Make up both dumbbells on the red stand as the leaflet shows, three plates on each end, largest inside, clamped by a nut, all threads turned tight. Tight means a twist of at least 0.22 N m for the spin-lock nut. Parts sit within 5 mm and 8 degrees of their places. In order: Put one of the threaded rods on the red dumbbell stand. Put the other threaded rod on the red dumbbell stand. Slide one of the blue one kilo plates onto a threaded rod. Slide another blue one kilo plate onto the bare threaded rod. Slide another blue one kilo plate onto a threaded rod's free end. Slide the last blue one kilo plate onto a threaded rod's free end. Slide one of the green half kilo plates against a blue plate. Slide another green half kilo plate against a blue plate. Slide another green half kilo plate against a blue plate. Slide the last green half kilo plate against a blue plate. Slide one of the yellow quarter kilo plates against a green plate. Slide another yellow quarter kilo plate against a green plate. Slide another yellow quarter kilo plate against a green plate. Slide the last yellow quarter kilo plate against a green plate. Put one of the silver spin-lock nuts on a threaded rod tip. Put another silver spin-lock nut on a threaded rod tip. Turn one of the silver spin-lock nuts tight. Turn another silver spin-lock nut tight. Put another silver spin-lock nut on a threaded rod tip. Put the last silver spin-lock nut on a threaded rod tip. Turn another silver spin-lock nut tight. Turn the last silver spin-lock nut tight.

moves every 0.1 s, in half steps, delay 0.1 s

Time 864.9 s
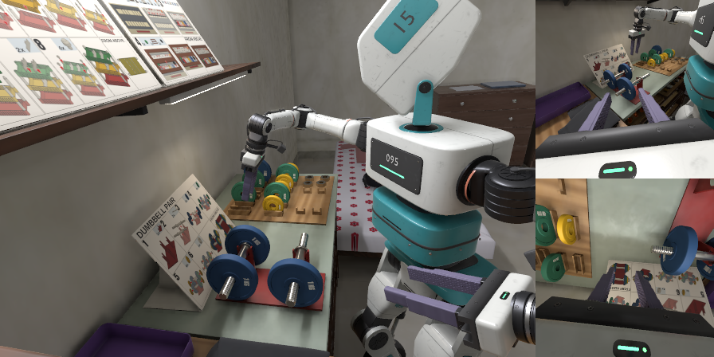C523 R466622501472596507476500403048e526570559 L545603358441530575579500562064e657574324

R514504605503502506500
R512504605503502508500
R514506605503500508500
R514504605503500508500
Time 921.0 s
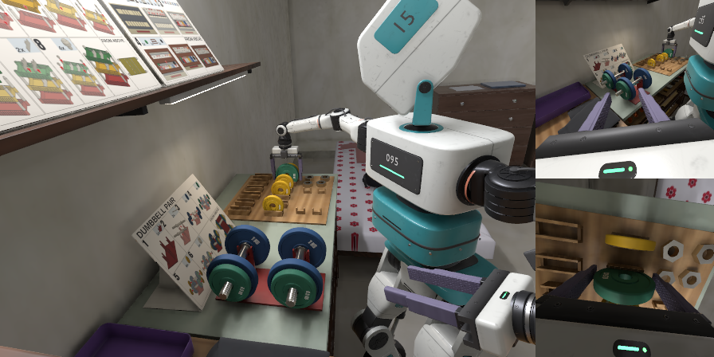C523 R507663619500600500596500473128e568581578 L545603358441530575579500562064e657573324

R500500500500500500476
hold
hold
hold
hold
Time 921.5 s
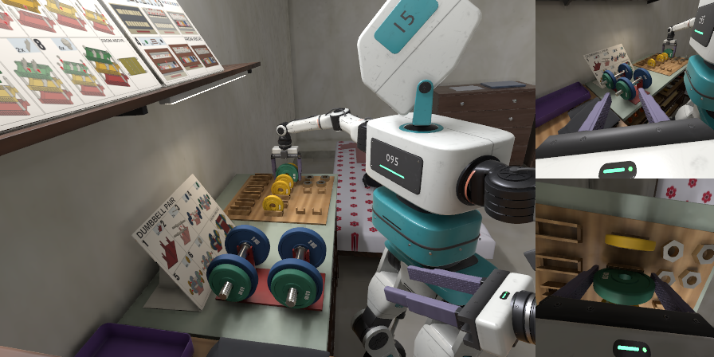C523 R507663619500600500596500473119e568581578 L545603358441530575579500562064e657573324

hold
R500480500
R500456498
R501424490e514502502
R502402480e518504502
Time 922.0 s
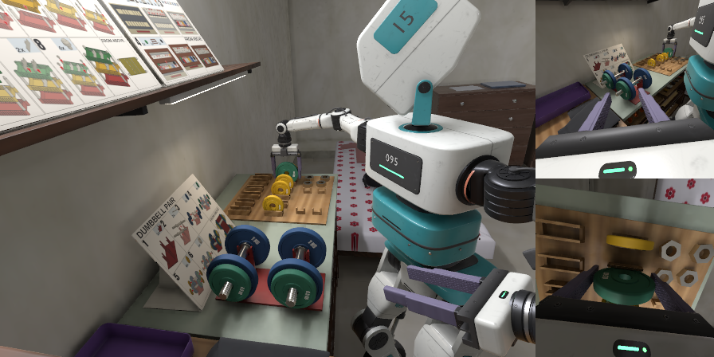C523 R507659619500600500596500473119e569581578 L545603358441530575579500562064e657573324

R502398462500500498500
R504410443
R506432427498500496500
R506452413498498496500
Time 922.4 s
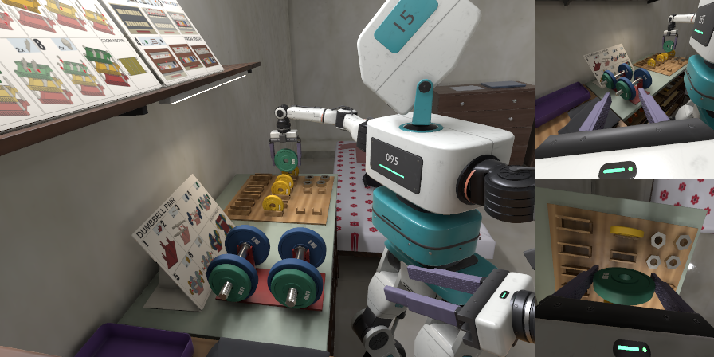C523 R507641613500600501596500474119e574581578 L545602358441530575579500562064e657572324

R507478401497498494500
R506496393
R508506390495500494500
R508508390495500494500
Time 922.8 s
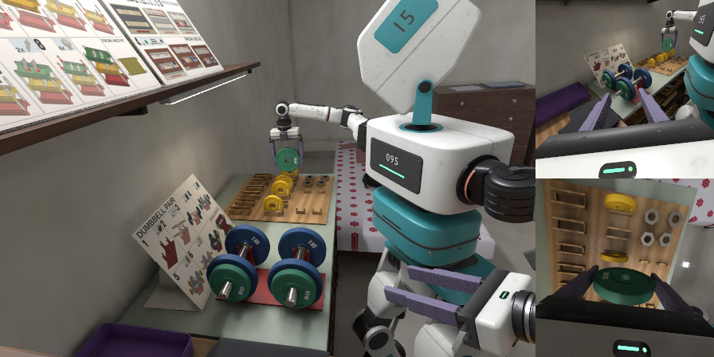C523 R509633591503600501597497474119e579581578 L545603358441530575579500562064e657572324

R508510390495498494500
R508510388495498494500
R508510388
R508512390497500494500
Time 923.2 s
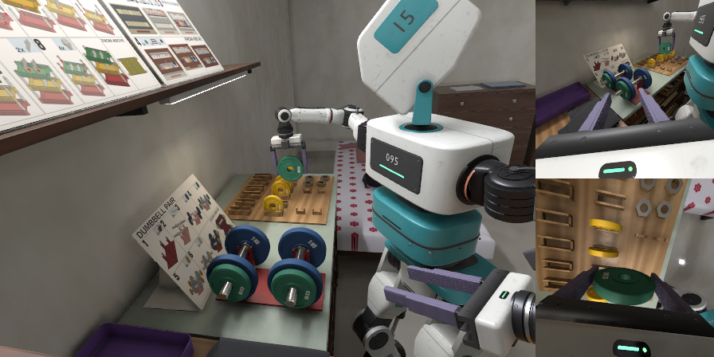C523 R511636567507600499597493475119e579580578 L545603358441530575579500562064e657572324

R510512390
R508514390495498494500
R510516390495498494500
R508518390497500494500
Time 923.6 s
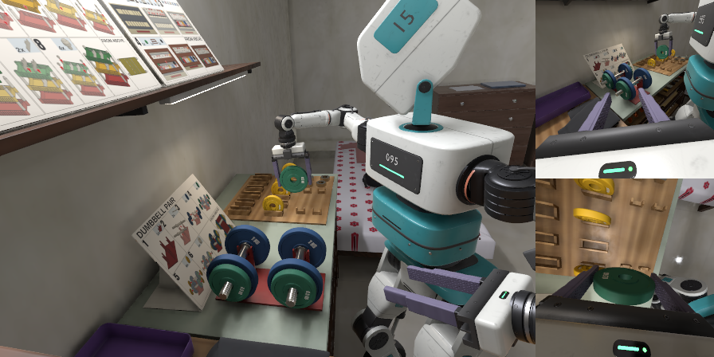C523 R512638547509600499596491475119e572579578 L545603358441530575579500562064e657572324

R508520392497500494500
R508522392
R508522394496498496500
R508522394495498494500
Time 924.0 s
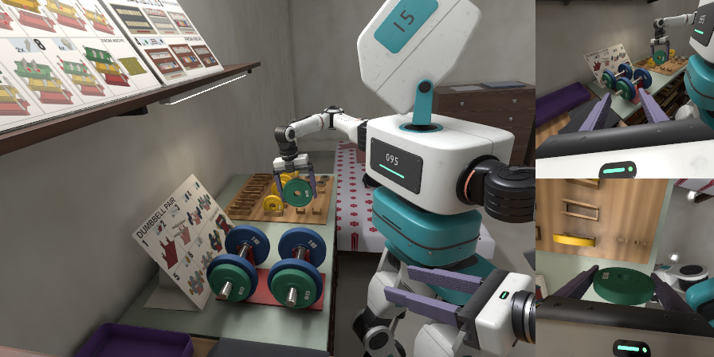C523 R514644521514599498596486475119e557578576 L545603358441530575579500562064e657572324

R508524392
R508522394498500496500e404508454
R508522394498498496500e405504444
R505520397498498496500
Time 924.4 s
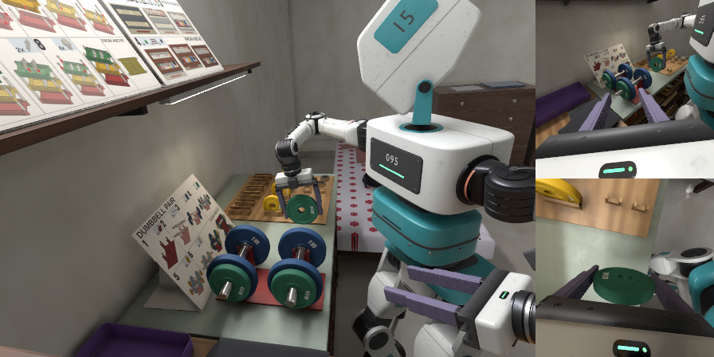C523 R516649498517599497596483476119e537580568 L545603358441530575579500562064e657572324

R500520405498500496500
R495516420
R494510448
R495502476
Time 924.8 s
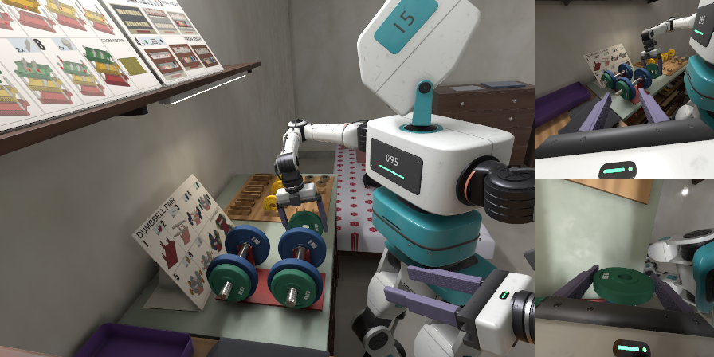C523 R516654477519598496595480477119e519583553 L545603358441530575579500562064e657573324

R497498492
R500498498
hold
hold
R499496492
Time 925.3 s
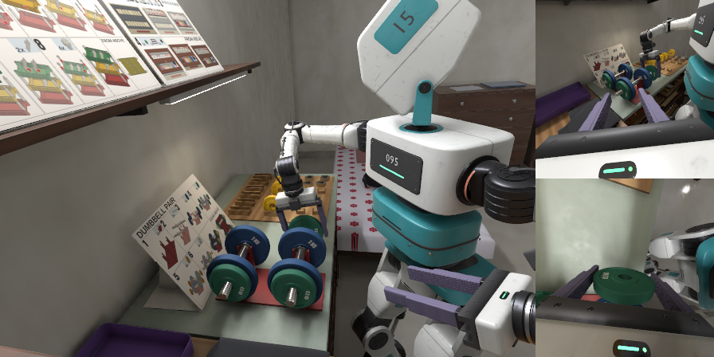C523 R516655474519598496595480477119e517583550 L545603358441530575579500562064e657573324

R496498482498498498500
R495498476
R496496478
R496496478
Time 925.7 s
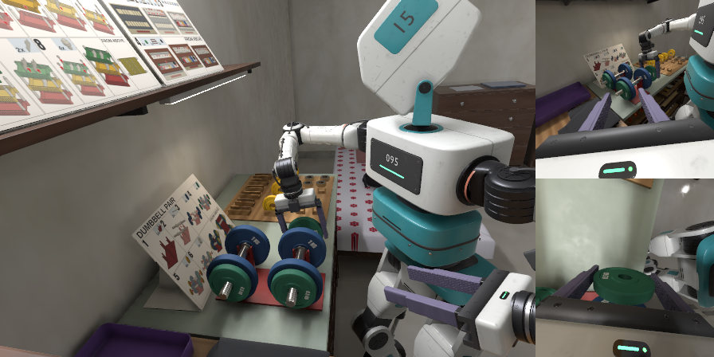C523 R515655471520598495595479478119e515584548 L545603358441530575579500562064e657573324

R494496481
hold
hold
R500498500
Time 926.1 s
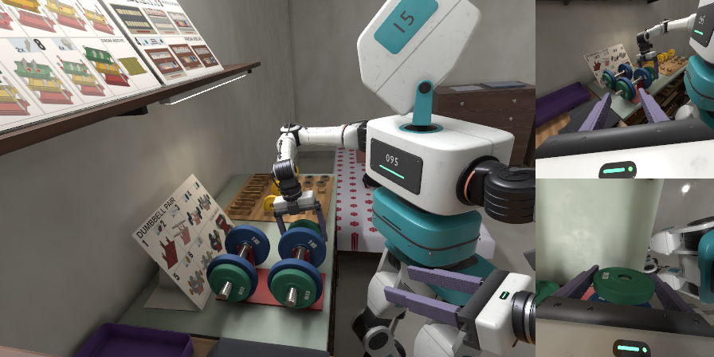C523 R514655467520598495595479478119e512584544 L545603358441530575579500562064e657573324

hold
R500498496
R496496482
R492496467
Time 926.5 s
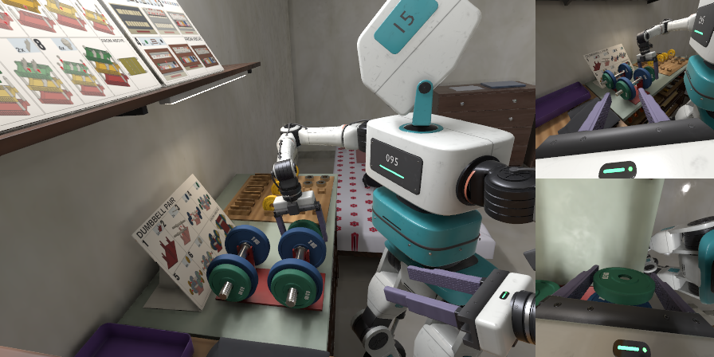C523 R514655467520598495595479478119e512584544 L545603358441530575579500562064e657573324

R489496455
R488496451
R492496463
R495500476500500502510
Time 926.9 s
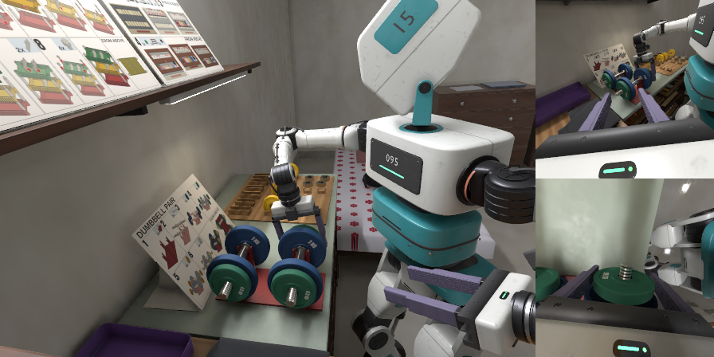C523 R512655459520598495595479478119e507585535 L545603358441530575579500562064e657573324

R497500488
hold
hold
hold
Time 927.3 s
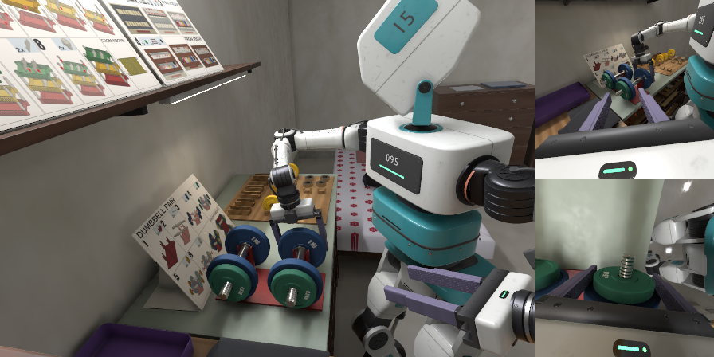C523 R511655455519598496595480478128e506585532 L545603358441530575579500562064e657573324

hold
R496478504
R493454513500500500484e506476515
R491428523e508462521 Le500502500
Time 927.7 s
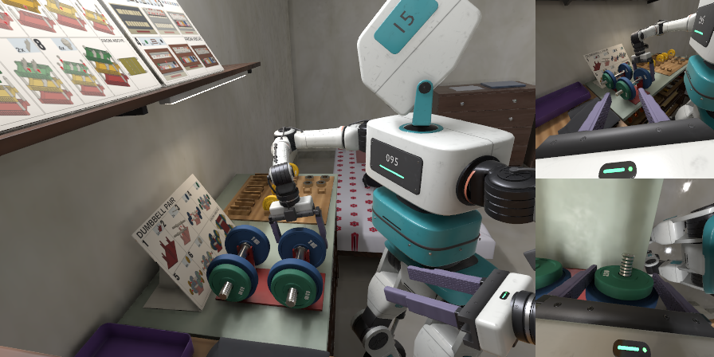C523 R511652455519598495595480478128e506584533 L545603358441530575579500562064e657573324

R489408525e510456521 Le500508500
R492398521e508458513
R494396517e507452509
R489420527503500506500e512462517
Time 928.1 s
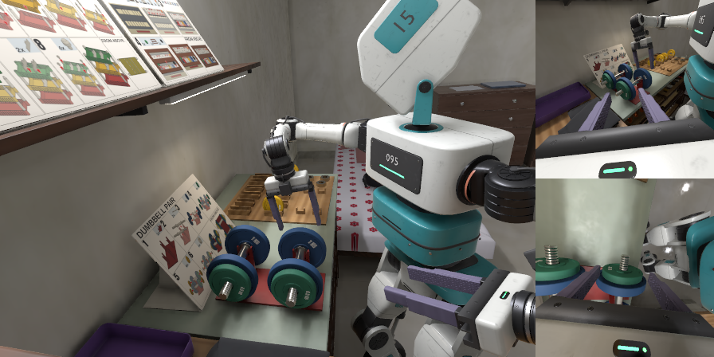C523 R509631460519598495596480478112e508575537 L545602358441530575579500562064e657573324

R485448546504502514500
R478478573506502521500
R468500596509502527500
R465508604507500527500
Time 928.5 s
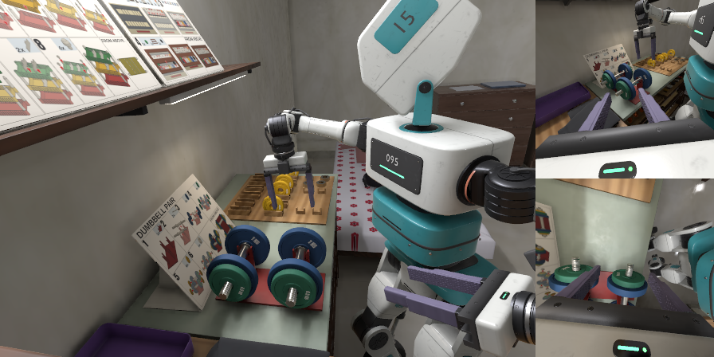C523 R504622473506600498597494476112e513570544 L545603358441530575579500562064e657573324

R466508608507500525500
R468510608506502521500
R470510606506502515500
R472510606503502510500
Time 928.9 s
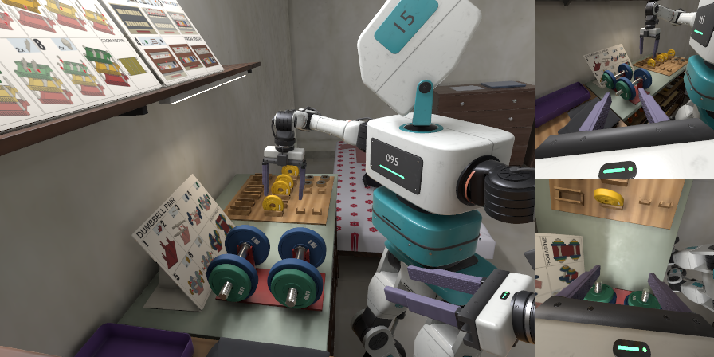C523 R497624497488599502596512476112e529573562 L545603358441530575579500562064e657573324

R472510606
R474510606502502498500
R477510603499502492500
R477510603499502488500
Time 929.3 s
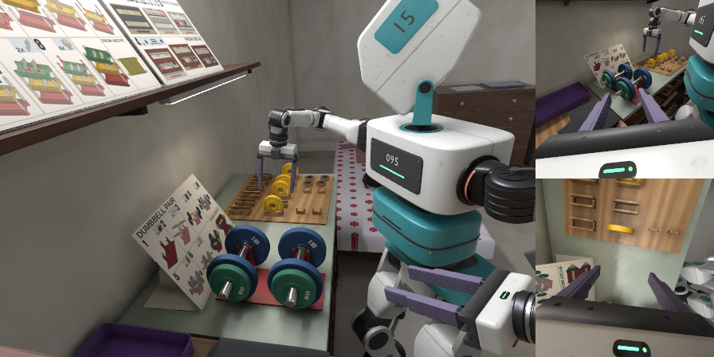C523 R491626520487599502596513475112e546577572 L545603358441530575579500562064e657573324

R479514601498502484500
R483526586498502486500
R487540564499500488500
R492560535499500494500
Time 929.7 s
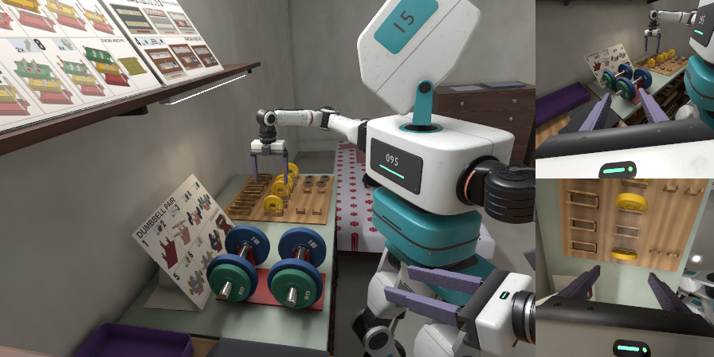C523 R487631540498600499596502473112e553578575 L545603358441530575579500562064e657573324

R497572512
R500552504
R500526500
R500508498500500500500
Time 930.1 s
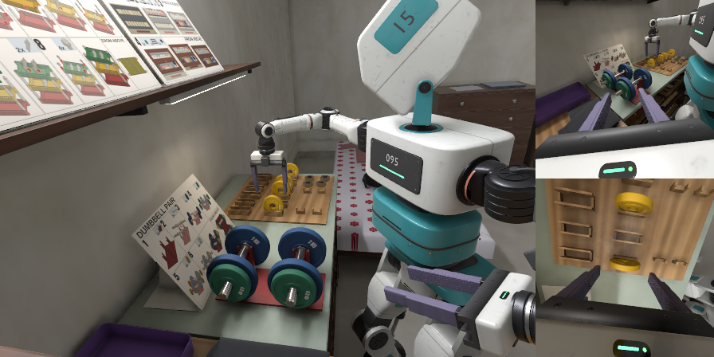C523 R486643544500600499596500473112e554579575 L545603358441530575579500562064e657573324

R500502498
hold
hold
R498514500502500500500
R498532500
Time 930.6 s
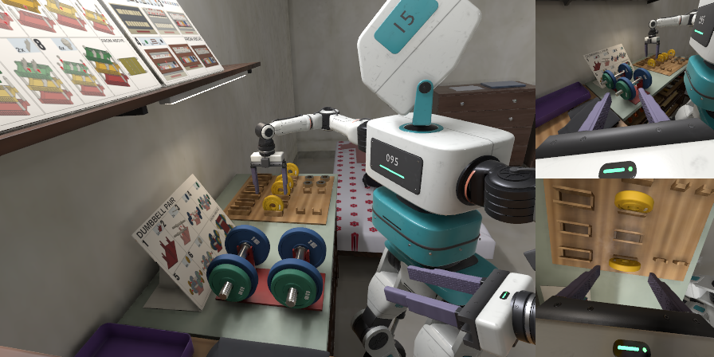C523 R486644543500600499596500473112e554579575 L545603358441530575579500562064e657573324

R500556500
R500572500
R500572500
R500560500
